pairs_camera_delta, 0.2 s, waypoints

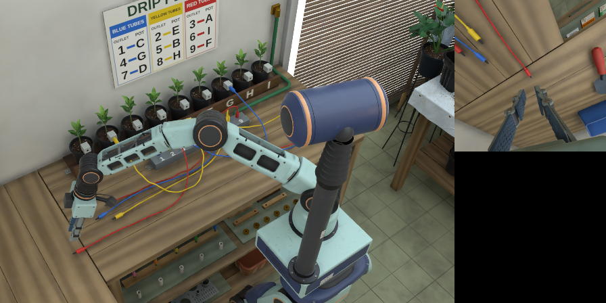R -476 246 1611, -35 70 62, 30 71 -64, 26. Base. Camera 1486, 4 -68 -73

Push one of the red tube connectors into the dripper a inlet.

position x=+5 y=+24 z=+28 rotation rx=+0.3 ry=-5.8 rz=-5.5 | base forward=+0 left=+0 turn_left=+0.0
